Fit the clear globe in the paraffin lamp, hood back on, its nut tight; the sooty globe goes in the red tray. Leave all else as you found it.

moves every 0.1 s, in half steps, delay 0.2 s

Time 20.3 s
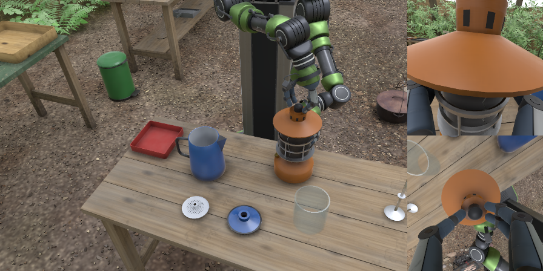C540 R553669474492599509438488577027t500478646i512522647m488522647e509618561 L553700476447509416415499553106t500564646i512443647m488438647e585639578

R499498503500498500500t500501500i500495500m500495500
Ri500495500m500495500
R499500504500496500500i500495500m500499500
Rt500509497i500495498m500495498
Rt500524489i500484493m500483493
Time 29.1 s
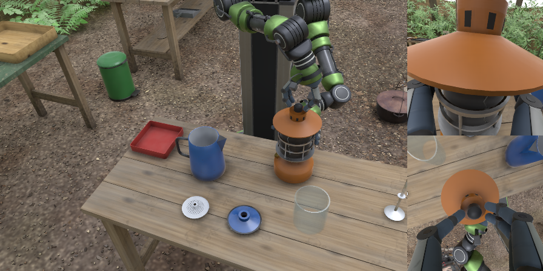C540 R553669474491599509431487572035t500473645i512525646m488525646e508617560 L553700476447509416415499553126t500575645i512426647m488426646e585639578

hold
hold
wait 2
R499498503t500505500i500496500m500496500
R499498503500498500500
Rm500496500
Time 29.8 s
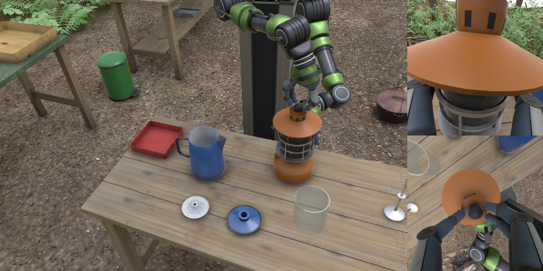C540 R553669474492599509438488577035t500473645i512525646m488525646e509618561 L553700476447509416415499553126t500575645i512426647m488426646e585639578

R499498503500498500500t500505500i500496500m500496500
R499498503500498500500m500496500
Rt500504500i500496500m500496500
R499498503500498500500t500499500i500496500m500496500
R497498503500492500500m500501500
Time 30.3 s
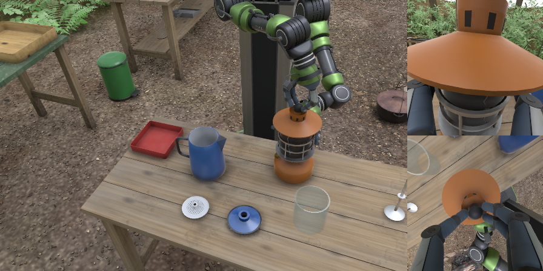C540 R553669474492599509437488576022t500480646i512519646m488519647e509617560 L553700476447509416415499553126t500575645i512426647m488426646e585639578

R499500503500472500500t500506498m500497499
R499500504500446500500t500517494i500491497m500489496
R499502504500412500500t500526489i500484494m500482493
R498502507502384499500t500526487i500482492m500480492
R498502507501364497500
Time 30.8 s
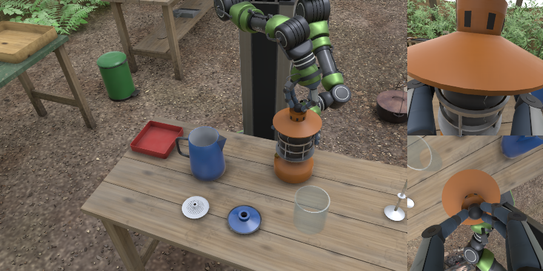C540 R553669474490599508424487563019t500482645i512517646m488518646e508616559 L553700476447509416415499553126t500575645i512426647m488426646e585639578

R496502508501356497500i500482493m500480492
R496500508501354497500
R495500508501354497500t500524489
R494500507501354497500
R493502505502352499500
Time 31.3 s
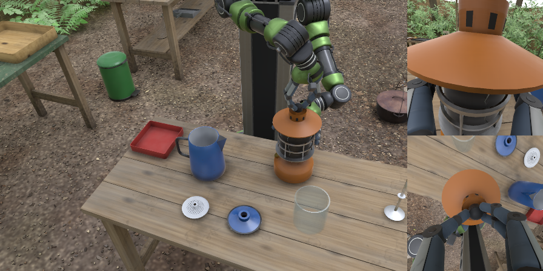C540 R553669475487599496404487475017t500483644i512516646m488517646e510609551 L553700476447509416415499553126t500575645i512426647m488426646e585639578

R493502505502352499500
R491502505504354499500
R491502505504354501500
R491502505503354501500
R492502503503352501500
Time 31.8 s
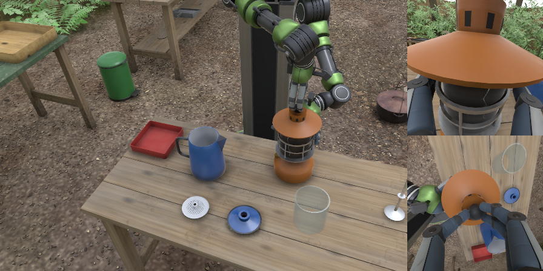C540 R553669475497599487473487405017t500483644i512516646m488517646e516595542 L553700476447509416415499553126t500575645i512426647m488426646e585639578

R492502503501354502500
R492500503501352502500
R492502503501354502500
R494502500499354503500
R496502499499354503500
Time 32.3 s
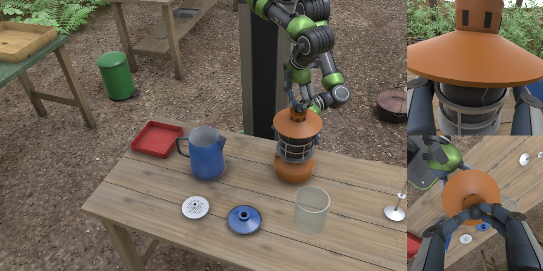C540 R553669474510599491568487428017t500483644i512516646m488517646e521592542 L553700476447509416415499553126t500575645i512426647m488426646e585639578

R496502499499352503500
R497502499499352503500
R499502498497352503500
R499502498496352501500
R500502500496352501500
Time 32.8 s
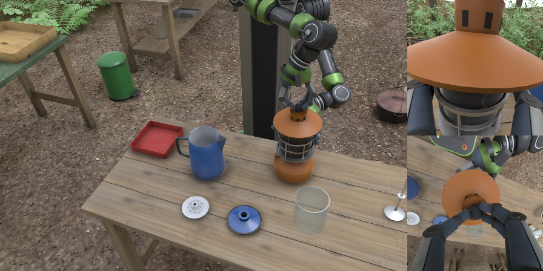C540 R552669474513599506594486532017t500483644i512516646m488517646e519605552 L553700476447509416415499553126t500575645i512426647m488426646e585639578

R502502499496354501500
R503500501496354499500
R503500501497356499500
R503498503497374499500
R503498503496398499500
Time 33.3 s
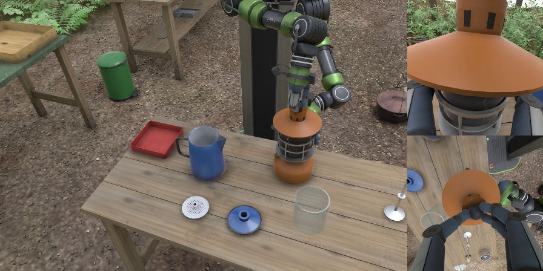C540 R553669474502599514521486597017t500483644i512516646m488517646e513615559 L553700476447509416415499553126t500575645i512426647m488426646e585639578

R501498504495436498500
R501498502497466497500
hold
hold
hold
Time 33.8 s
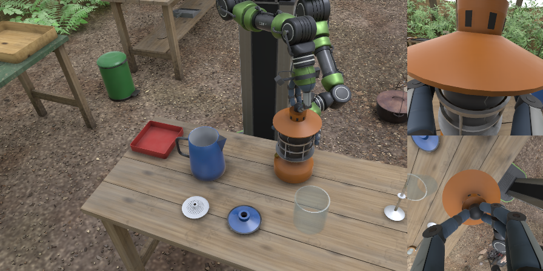C540 R553669474497599512475487596017t500483644i512516646m488517646e510617561 L553700476447509416415499553126t500575645i512426647m488426646e585639578

hold
R499498504500502500500t500512495i500491496m500489496
R499496504t500499500i500499500m500499500
R499496504500504500500t500499500i500501500m500501500
R499494503498510501500t500498500i500503500m500503500
R499494503498540501500t500498500i500504500m500504500
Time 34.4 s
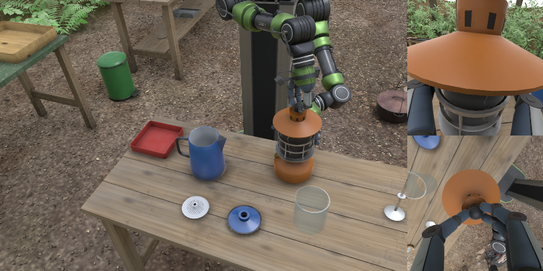C540 R553669474497599513475487596020t500480645i512518646m488518646e511617561 L553700476447509416415499553126t500575645i512426647m488426646e585639578

R497494503500574500500t500495500i500506500m500506500
R495496504500608500500t500494500i500506500
R494498502500628500500
R494498502498638501500
R496498501499642503500
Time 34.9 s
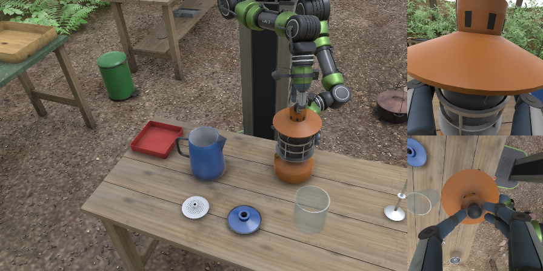C540 R553668474505599513536486592034t500474645i512525646m488525646e513615560 L553700476447509416415499553126t500575645i512426647m488426646e585639578

R496498501499644503500
R497496503499644503500
R495496504499644503500
R496496506499644503500
R496498506499644503500
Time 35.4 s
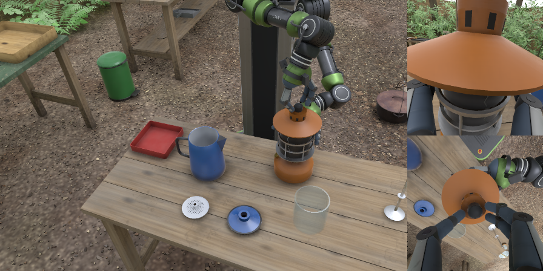C540 R553668474513599503598487518035t500474645i512525646m488525646e519605552 L553700476447509416415499553126t500575645i512426647m488426646e585639578

R496498506501642502500
R498496505501642502500
R498496507501642502500
R498496507501644502500
R498496507503644501500
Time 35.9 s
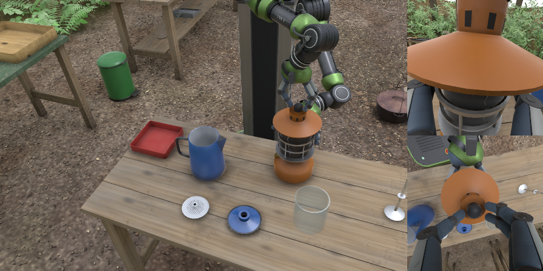C540 R553668474508599490567487427035t500474645i512525646m488525646e521592543 L553700476447509416415499553126t500575645i512426647m488426646e585639578

R498496507502644499500
R498496505500644500500
R498498507500644500500
R500498506502644499500
R502498506501644497500
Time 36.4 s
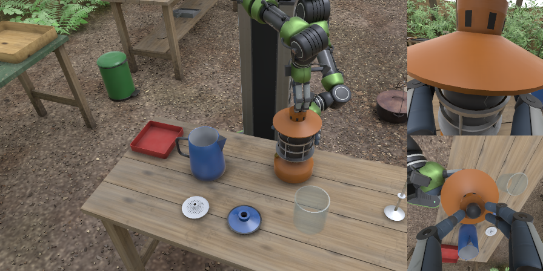C540 R553668474497599487482487403035t500474645i512525646m488525646e516595542 L553700476447509416415499553126t500575645i512426647m488426646e585639578

R501498504501642497500
R501498504500642500500
R501498502500644500500
R501498502499644498500
R501498502499644498500
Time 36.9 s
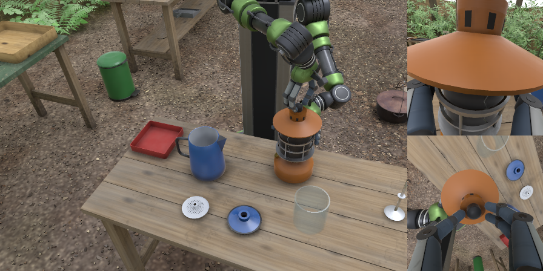C540 R553668474487599496408487464035t500474645i512525646m488525646e510608550 L553700476447509416415499553126t500575645i512426647m488426646e585639578

R499498503499644498500
R498500501499640498500
R501502502497622499500
R501504502497596499500
R501502502497562499500
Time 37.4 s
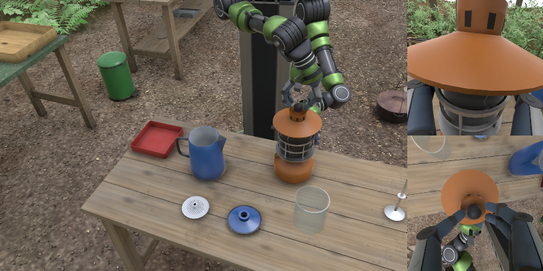C540 R553669474490599509424487564035t500474645i512525646m488525646e508616559 L553700476447509416415499553126t500575645i512426647m488426646e585639578

hold
R499500503
hold
hold
hold
